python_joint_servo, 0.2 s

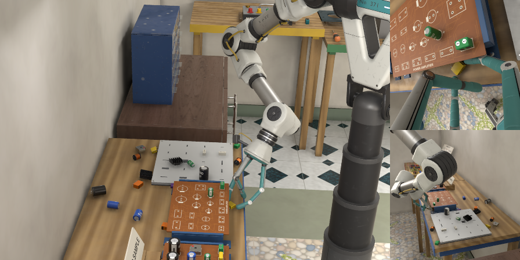R joints 2 56 -76 122 -26 -66 -84, 356 -210 7, 62 -3 -79, -78 5 -62, 53, tips 0 45 164, 23 13 199, -23 13 199. Torso joints 524. Base. Camera 1498 844 1033, -61 -65 -45, -74 67 2
arm.servo_j([0.041, 0.981, -1.319, 2.121, -0.459, -1.146, -1.459])
arm.gripper.move(0.053)
arm.move_thumb(0.000, 0.045, 0.164)
arm.move_index(0.023, 0.013, 0.199)
arm.move_middle(-0.023, 0.013, 0.199)
torso.move(0.524)
base.move(0.000, 0.000, 0.000)

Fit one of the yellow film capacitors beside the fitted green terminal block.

arm.servo_j([0.045, 0.979, -1.318, 2.114, -0.454, -1.140, -1.463])
arm.move_index(0.023, 0.013, 0.200)
